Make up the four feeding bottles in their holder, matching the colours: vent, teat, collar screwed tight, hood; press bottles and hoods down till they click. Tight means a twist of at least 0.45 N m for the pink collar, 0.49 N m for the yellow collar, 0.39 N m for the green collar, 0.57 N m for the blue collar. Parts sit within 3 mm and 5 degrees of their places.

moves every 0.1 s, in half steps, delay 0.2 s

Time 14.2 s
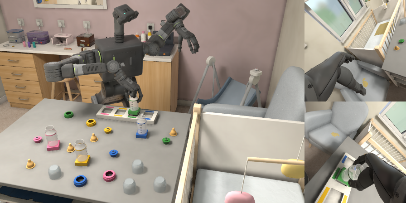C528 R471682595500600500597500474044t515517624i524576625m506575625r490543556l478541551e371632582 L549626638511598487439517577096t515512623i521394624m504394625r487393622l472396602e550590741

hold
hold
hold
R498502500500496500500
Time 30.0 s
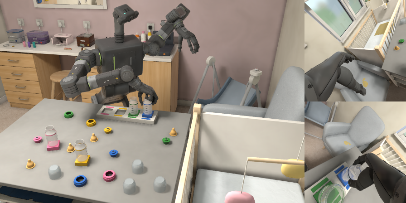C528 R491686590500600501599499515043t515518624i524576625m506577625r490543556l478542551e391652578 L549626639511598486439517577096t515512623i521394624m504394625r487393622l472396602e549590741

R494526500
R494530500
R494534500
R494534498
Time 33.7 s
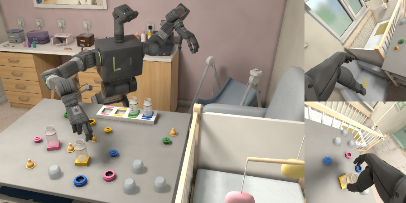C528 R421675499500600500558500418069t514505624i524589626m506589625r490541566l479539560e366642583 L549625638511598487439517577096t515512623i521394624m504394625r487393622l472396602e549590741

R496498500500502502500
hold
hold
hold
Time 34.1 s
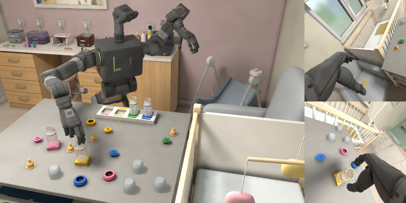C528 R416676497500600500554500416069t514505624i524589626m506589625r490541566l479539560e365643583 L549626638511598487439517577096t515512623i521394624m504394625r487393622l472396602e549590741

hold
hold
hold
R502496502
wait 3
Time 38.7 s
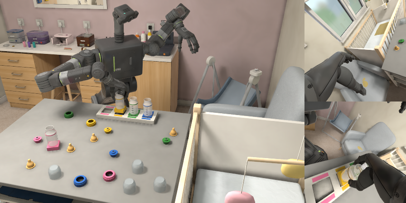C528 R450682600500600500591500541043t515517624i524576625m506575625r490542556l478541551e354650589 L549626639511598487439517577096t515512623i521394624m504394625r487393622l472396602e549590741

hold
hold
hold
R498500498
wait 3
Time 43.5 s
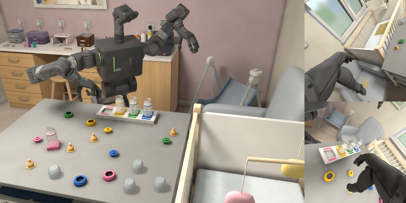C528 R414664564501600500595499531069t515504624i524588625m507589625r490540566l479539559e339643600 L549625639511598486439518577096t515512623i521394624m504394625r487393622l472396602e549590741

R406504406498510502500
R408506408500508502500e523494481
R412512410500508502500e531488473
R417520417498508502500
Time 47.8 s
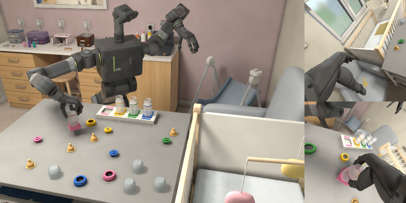C528 R396680557500600499580501560043t515517624i524576625m506574625r490540558l479540552e338647601 L549625639511598487439517577096t515512623i521394624m504394625r487393622l472396602e549589741

R578488611502454500500e521498481
R578490609502454500500e529502473
R578498607502454498500r500502499
R576502603502456498500
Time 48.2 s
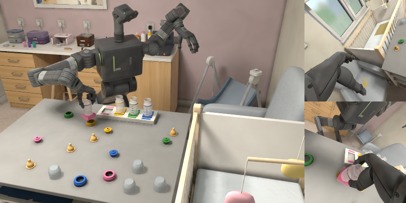C528 R411678579500600499557501582043t514517624i524575625m506574625r490541556l478542551e340647600 L549625639511598487439518577096t515512623i521394624m504394625r487393622l472396602e549589741

R568510595502462498500
R557518580500468500500
R540520556500476500500
R525514533502486498500
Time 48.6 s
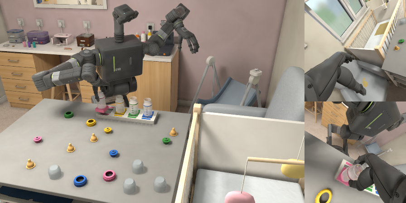C528 R426679599500600500531500595043t514517624i524575625m506574625r490543556l478542551e349650592 L549625639511598487439517577096t515512623i521394624m504394625r487393622l472396602e549589741

R509506514
hold
R498498500500500500500
hold
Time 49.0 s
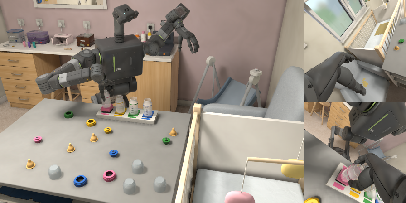C528 R430682605501600500522500597043t514517624i524575625m506574625r490543556l478542551e355652589 L549626639511598487439517577096t515512623i521394624m504394625r487393622l472396602e549589741

hold
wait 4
R498500500
hold
hold
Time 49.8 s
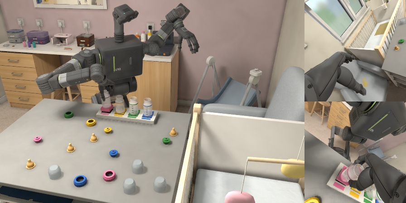C528 R430682605501600500522500597043t514517624i524575625m506574625r490543556l478542551e355652589 L549625639511598486439517577096t515512623i521394624m504394625r487393622l472396602e549589741

R500498500
hold
R500500500
R500506502500496500500
R500512502
R500514502498496502500t503528493m500488497
R500512500
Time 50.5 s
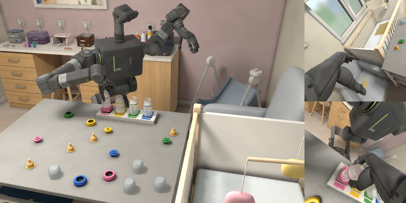C528 R430683605501600500522500598043t514517624i524575625m506574625r490543556l478542551e355653589 L549625639511598486439517577096t515512623i521394624m504394625r487393622l472396602e549589741

hold
hold
hold
R500504500t503531492i498483496m500486496e496494500
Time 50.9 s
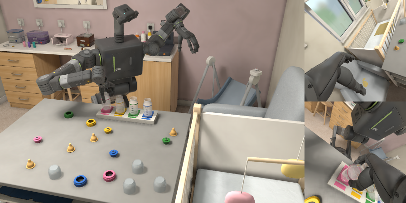C528 R430685605500600499520501598043t514517624i524576625m506575625r490543556l478542551e355654589 L549626639511598486439517577096t515512623i521394624m504394625r487393622l472396602e549589741

R500512502
R498518500t504532491
R498522500
R496520500
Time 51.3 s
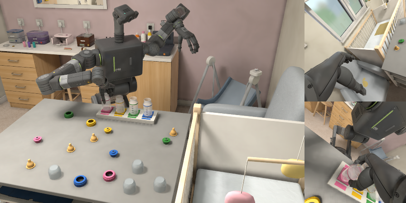C528 R430687605500600499520501598043t514517624i524575625m506575625r490543556l478542551e355653589 L549626639511598486439517577096t515512623i521394624m504394625r487393622l472396602e549590741

R496522500
R494522498m500485496
R496524498
hold
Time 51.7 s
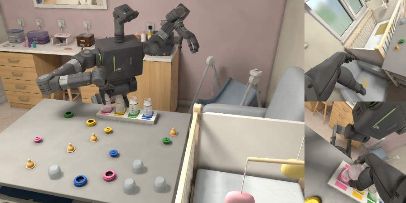C528 R430688605500600499520501598043t514517624i523575625m506574625r490543556l478542551e354654589 L549625639511598486439518577096t515512623i521394624m504394625r487393622l472396602e549590741

hold
hold
hold
R498508498t502517497i500492499m500493498
R502498500t501500500i500499500m500499500
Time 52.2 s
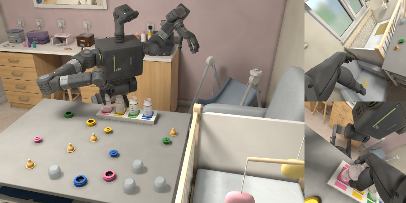C528 R430689605500600499520501598043t514517624i523575625m506574625r490543556l478542551e355654589 L549626639511598486439518577096t515512623i521394624m504394625r487393622l472396602e549590741

R502496500t500499500i500501500m500501500
R500496500t499499500i499501500m500501500
R500492500t499499500i499502500m500502500
R500484500t500498500i500502500m500502500
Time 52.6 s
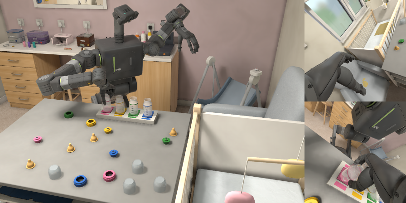C528 R431688605500600499520501598047t514514624i524577625m506576625r490543556l478542551e356654589 L549626638511598487439517577096t515512623i521394624m504394625r487393622l472396602e549590741

R498460500t501493500i500509500m500509500r500499504l500499501
R494436498502502500500t501492500i500510500m500510500l501498505
R481424485500508500500i500507500r500498507l500499504
R463428470500514500500l500499503
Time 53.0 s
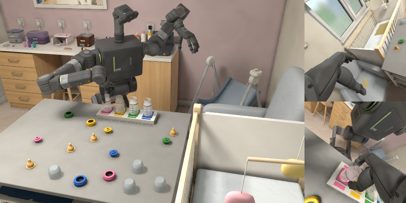C528 R430683605500600499520501598057t514510624i523583625m506582625r490542558l478541552e356653588 L549625639511598486439518577096t515512623i521394624m504394625r487393622l472396602e549590741

R438450449500522500500r500501503l500500502e445472534
R419480435500528500500r500500502e426480551
R407508426500532500500r500500502l501500502
R403526422500534500500t500501500r500499502
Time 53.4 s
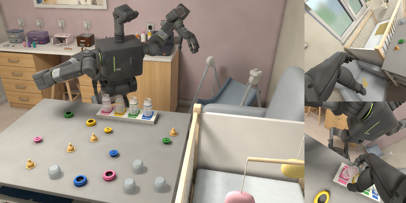C528 R422671597500600500531500595066t515506624i523587625m506587625r490541563l478540556e350647591 L549625639511598486439517577096t515512623i521394624m504394625r487393622l472396602e549590741

R405534422500536500500l500500502
R407536424500536502500
R407536424500534502500
R405536422498534502500
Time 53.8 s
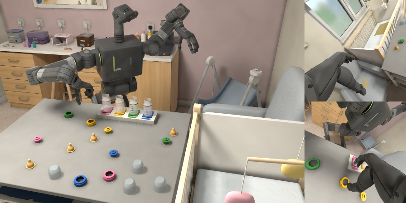C528 R402676582501600500554499584066t515506624i523587625m506587625r490541566l478540558e336646603 L549625639511598486439517577096t515512623i521394624m504394625r487393622l472396602e549590741

R405538422498534502500
R405538422498536502500l501499501
R409536422500534500500
R407536420498536500500
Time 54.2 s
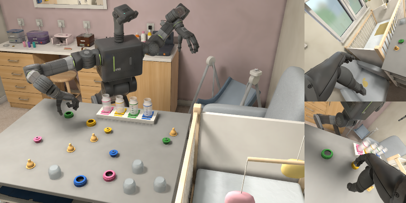C528 R382684566500600500573500569066t515506624i523587625m506587625r490540566l478540559e330645610 L549625639511598486439518577096t515512623i521394624m504394625r487393622l472396602e549590741

R407538422498534502500
R409536424498534502500e521510471
R419532431500530502500e532508463
R432526439498526502500
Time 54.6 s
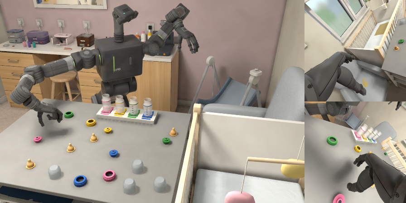C528 R363692550500600500587500549066t515506624i523587625m506587625r490540566l479539560e331647609 L549625639511598486439518577096t515512623i521394624m504394625r487393622l472396602e549590741

R456518456498518502500
R475510473498512502500
R492502488
hold
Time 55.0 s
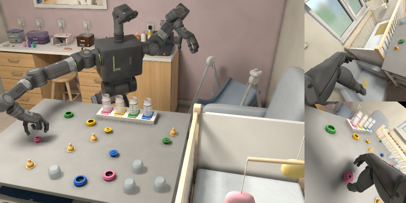C528 R350697539500600500594500533066t515506624i523587625m506587625r490540566l479539560e337649602 L549625638511598487439518577096t515512623i521394624m504394625r487393622l472396602e549589741

hold
hold
hold
hold
hold
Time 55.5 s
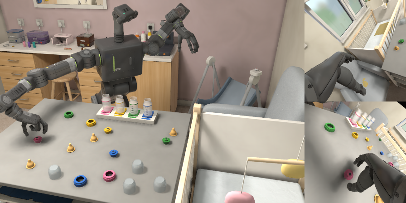C528 R349697538499600500595501532066t515506624i523587625m506587625r490540566l479539560e339649601 L549625638511598487439518577096t515512623i521394624m504394625r487393622l472396602e549589741

R504496502
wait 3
R502508502500500498500t500506500i500494500m500495500
R502518502
R502530502t500506500i500494500m500495500
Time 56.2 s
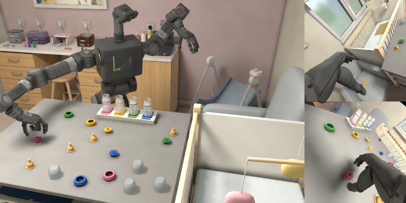C528 R349697538500600500595501532066t515506624i523587625m506587625r490540566l479539560e339649601 L549625638511598487439518577096t515512623i521394624m504394625r487393622l472396602e549589741

R502534500t500505500i500495500m500495500
R502530500t500504500i500495500m500495500
R500522500t500504500i500495500m500495500
R500512502t500504500i500495500m500495500
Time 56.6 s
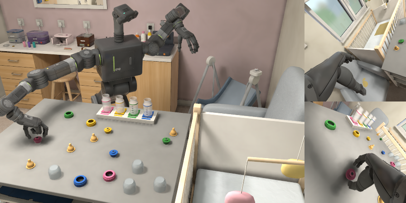C528 R349703538500600500595500532052t515513624i523580625m506581625r490540566l479539560e339651601 L549625638511598487439518577096t515512623i521394624m504394625r487393622l472396602e549589741

Rt500504500i500496500m500495500
R502498502t500504500i500496500m500495500
Rt500504500i500496500m500495500
Ri500496500m500496500
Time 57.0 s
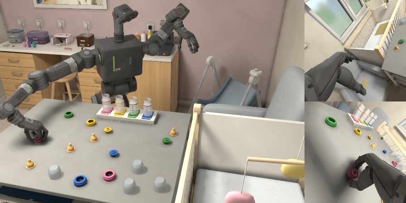C528 R349707538501600500595500532041t515518624i523574625m506574625r490540566l479539560e339652601 L549625638511598487439518577096t515512623i521394624m504394625r487393622l472396602e549589741

Rt501500500i500501500m501500500
Rt500503500i500501500m500500499r500500499l500500499
Rr500500498l500501498
Ri500498500m500498500
Rr500500498l500501498
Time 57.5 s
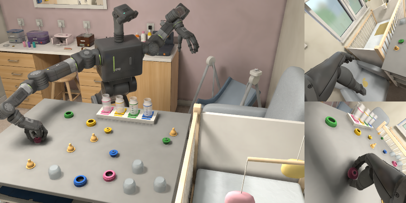C528 R349707538500600500595500532038t515520624i523572625m507572625r490540565l479539559e339652601 L549625638511598487439518577096t515512623i521394624m504394625r487393622l472396602e549589741

R502494502
R506490504
R512484510
R519478517
R531470525
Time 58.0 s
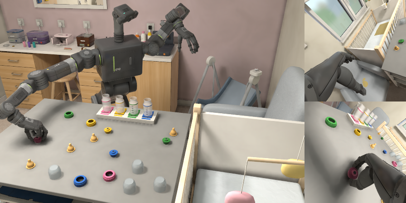C528 R349706538500600500595500532037t515520625i524572625m507571625r490540563l478540557e339652601 L549625638511598487439518577096t515512623i521394624m504394625r487393622l472396602e549589741

R541466534
R552462542
R560462550
R568462555
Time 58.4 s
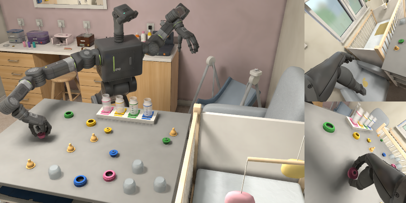C528 R355701543500600500595500532037t515520625i524572625m507571625r490540563l478540557e333649607 L549625638511598487439518577096t515512623i521394624m504394625r487393622l472396602e549589741

R570464559
R572464559
R572464559
R572464557
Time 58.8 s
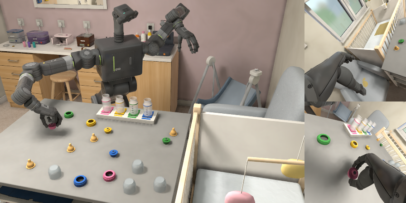C528 R368694553500600500595500532037t515520625i524572625m507571625r490540563l478540557e327645615 L549625639511598487439518577096t515512623i521394624m504394625r487393622l472396602e549589741

R572464559
R572464559
R572466557
R572466557
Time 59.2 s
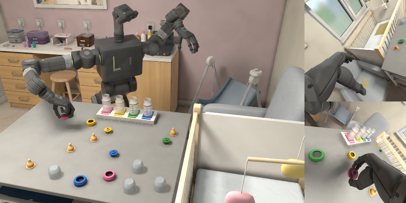C528 R382687565500600500595500532037t515520625i524572625m507571625r490540563l478540557e324641621 L549625639511598487439518577096t515512623i521394624m504394625r487393622l472396602e549589741

R572466557502498498500
R572466557t501503500
R570466557
R570466557500500500500
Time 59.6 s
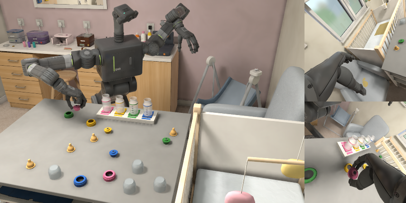C528 R397680577500600500595500533037t515520625i524572625m507571625r490540563l478540557e323640622 L549625639511598487439518577096t515512623i521394624m504394625r487393622l472396602e549589741

R572468557
R572470557
R570476557e524508459
R564486553
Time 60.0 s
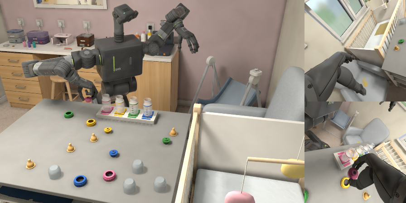C528 R411674589500600500594500533037t515520625i524572625m507571625r490540563l478540557e326642617 L549625639511598486439518577096t515512623i521394624m504394625r487393622l472396602e549589741

R558494546
R550502540
R541506534
R527508523
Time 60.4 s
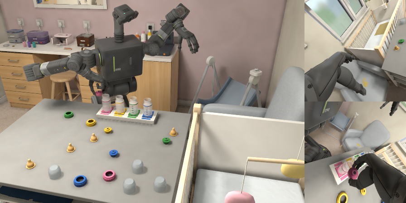C528 R424671600500600500594500533037t515520625i524572625m507571625r490540563l478540557e331644609 L549625639511598486439518577096t515512623i521394624m504394625r487393622l472396602e549590741

R517508515
R508504506
hold
hold
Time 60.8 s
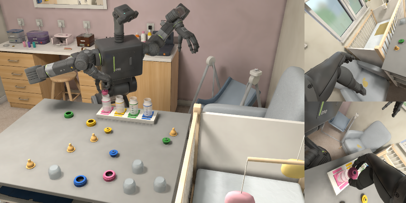C528 R430672605500600500594500533037t515520625i524572625m507571625r490540563l478540557e335645604 L549625639511598486439518577096t515512623i521394624m504394625r487393622l472396602e549590741

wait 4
R498500500
hold
hold
hold
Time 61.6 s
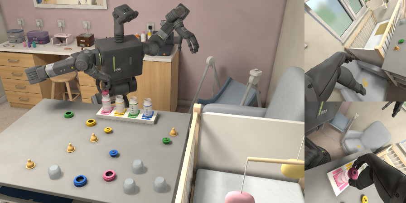C528 R430673605500600500594500533037t515520625i524572625m507571625r490540563l478540557e335645604 L549625639511598486439518577096t515512623i521394624m504394625r487393622l472396602e549590741

R502500498
R502502498
R500504498
R500504500
R500504500
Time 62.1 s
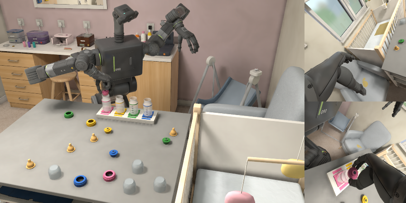C528 R430673605500600500594500533037t515520625i524572625m507571625r490540563l478540557e335646604 L549625639511598486439518577096t515512623i521394624m504394625r487393622l472396602e549590741

R500506500
R500506500
R500506500
R500506500
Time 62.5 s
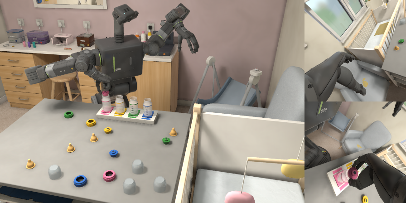C528 R430674605500600500594500533037t515520625i524572625m507571625r490540563l478540557e335646605 L549625639511598486439518577096t515512623i521394624m504394625r487393622l472396602e549590741

R500506500
R500506500
R500506500
R500506500
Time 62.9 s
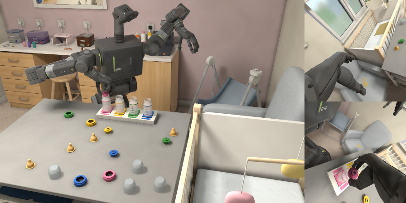C528 R430676605500600500594500533037t515520625i524572625m507571625r490540563l478540557e335646605 L549625639511598486439518577096t515512623i521394624m504394625r487393622l472396602e549590741

R500506500
R500506500
R500506500
hold
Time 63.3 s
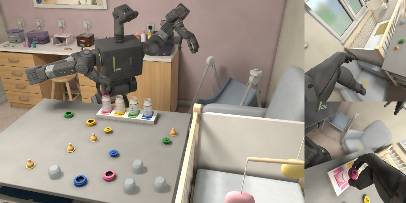C528 R430677605500600500594500533037t515520625i524572625m507571625r490540563l478540557e334646605 L549625639511598486439518577096t515512623i521394624m504394625r487393622l472396602e549590741

hold
Rt499503499
hold
hold
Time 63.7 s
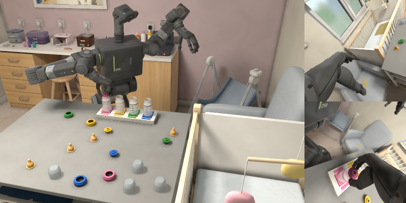C528 R430678605500600500594500533037t515520625i524572625m507571625r490540563l478540557e334646606 L549625639511598486439518577096t515512623i521394624m504394625r487393622l472396602e549590741

Rt500501500i500499500m500499500
R500498500t501500500i500500501m500499500
Rt501499500i500501500m500501500
Rt500498500i500502500m500502500
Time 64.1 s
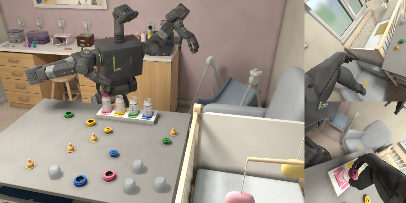C528 R430678605500600500594500533037t515520624i524572625m507571626r490540563l478540557e334646606 L549625639511598486439518577096t515512623i521394624m504394625r487393622l472396602e549590741

R500498500t500498500i500503499m500503500
Rt500497500i500504500m500504500
R502494496t500493500i500508500m500509500r500500502l500500501
R502488488t500488500i500512500m500513500
